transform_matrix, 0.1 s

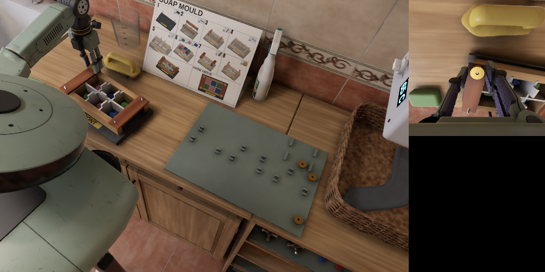R 582 413 99, 0 0 -100, 16 -99 0, 37. Base. Camera 71 -371 911, 50 27 -82, 56 -82 7
matrix: 0.987 0.158 0.001 0.582 0.158 -0.987 -0.001 0.413 0.001 0.001 -1.000 0.099; gripper: 0.037
base: 0.000 0.000 0.000

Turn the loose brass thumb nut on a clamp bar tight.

matrix: 0.809 0.588 0.000 0.581 0.588 -0.809 -0.001 0.413 0.000 0.001 -1.000 0.099
